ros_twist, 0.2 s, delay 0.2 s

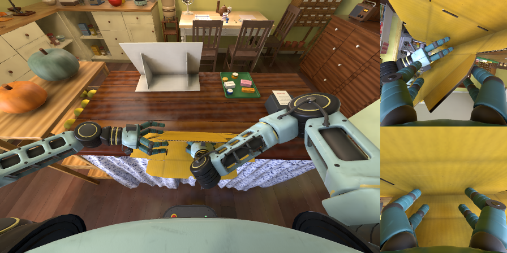R 402 -48 928, 77 -3 -63, 5 100 2, 80, tips 17 -49 130, 19 47 131, -19 38 131, -19 -38 131. L 375 104 1015, 17 -92 -35, 95 25 -18, 80, tips 18 48 131, 19 -48 131, -19 -48 131, -19 48 131. Base. Head -1 54. Camera 123 1 1425, 59 -1 -80, -1 -100 0

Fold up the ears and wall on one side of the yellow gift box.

right_twist: {linear: {x: 0.006, y: 0.000, z: -0.004}, angular: {x: 0.00, y: 0.09, z: 0.02}}
right_gripper: {position: 0.065}
right_thumb: {thumb_x: -0.002, thumb_y: -0.009, thumb_z: 0.000}
right_index: {index_x: 0.000, index_y: 0.016, index_z: 0.000}
right_middle: {middle_x: 0.000, middle_y: 0.008, middle_z: 0.000}
right_ring: {ring_x: 0.000, ring_y: -0.014, ring_z: 0.000}
left_twist: {linear: {x: 0.188, y: -0.018, z: 0.086}, angular: {x: -0.04, y: 0.86, z: 0.35}}
left_gripper: {position: 0.077}
left_thumb: {thumb_x: 0.000, thumb_y: 0.000, thumb_z: 0.000}
left_index: {index_x: 0.000, index_y: 0.000, index_z: 0.000}
left_middle: {middle_x: 0.000, middle_y: 0.000, middle_z: 0.000}
left_ring: {ring_x: 0.000, ring_y: 0.000, ring_z: 0.000}
cmd_vel: {linear: {x: 0.000, y: 0.000}, angular: {z: 0.00}}
head: {pan: 0.00, tilt: 0.00}
